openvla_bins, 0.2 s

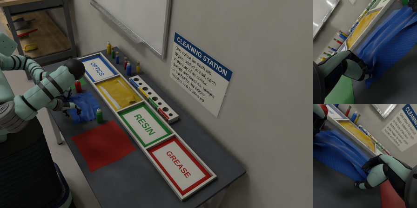R -464 56 1400, 0 63 77, 91 -32 26, 40, tips 13 13 104, 18 65 105, 4 65 106. L -538 -35 1531, -5 72 69, -85 34 -41, 0, tips 13 -26 105, 18 -39 105, 3 -38 106. Base. Camera 1066, 7 -73 -68

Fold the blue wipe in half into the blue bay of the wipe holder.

128 127 129 132 131 127 126 128 128 128 128 128 128 128 128 128 128 128 128 128 128 128 1 128 128 128 128 128 128 128 128 128 128 128 128
